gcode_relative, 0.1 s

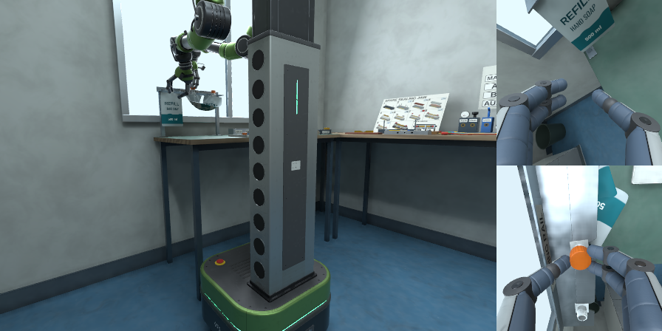R 660 -3 1122, 0 0 -100, -100 -5 0, 18, tips 0 -18 144, 12 18 146, -12 17 146. L 465 183 1046, 73 15 -66, -39 -70 -59, 32, tips 0 25 146, 12 -24 147, -12 -24 147. Base. Camera -779 665 864, 79 -59 -15, -60 -80 -1

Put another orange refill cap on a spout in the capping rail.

T1 G91 G1 X-0.1 Y-0.4 Z-1.8 A0.0 B0.0 C0.0 S3.3
T2 G91 G1 X0.0 Y0.0 Z0.0 A0.0 B0.0 C0.0 S31.3
